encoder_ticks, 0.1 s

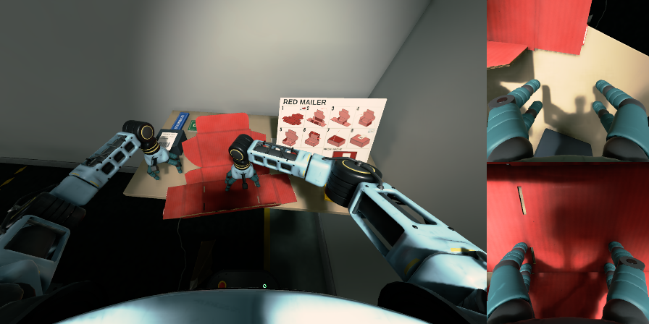R joints 64 8 -86 70 65 -82 -36, 483 6 15, 0 0 -100, -14 99 0, 112, tips 18 -66 131, 19 66 131, -19 66 131, -19 -67 131. L joints 45 43 -46 73 63 -90 -55, 529 326 39, -3 -8 -100, -31 95 -7, 80, tips 19 48 131, 19 -48 131, -19 -49 131, -19 48 131. Torso joints 724. Base. Head 0 52. Camera 129 1 617, 61 0 -79, 0 -100 0
2776,2141,1072,2839,2792,1121,1643,112,18,-66,131,19,66,131,-19,66,131,-19,-67,131,2564,2542,1528,2877,2762,1026,1423,80,19,48,131,19,-48,131,-19,-49,131,-19,48,131,724,0,0,2048,2049,2640

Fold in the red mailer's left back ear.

2768,2135,1069,2823,2787,1132,1636,112,18,-66,131,19,66,132,-19,65,131,-19,-66,131,2586,2532,1492,2874,2718,1034,1333,80,19,48,131,19,-48,131,-19,-49,131,-19,48,131,724,0,0,2048,2048,2640
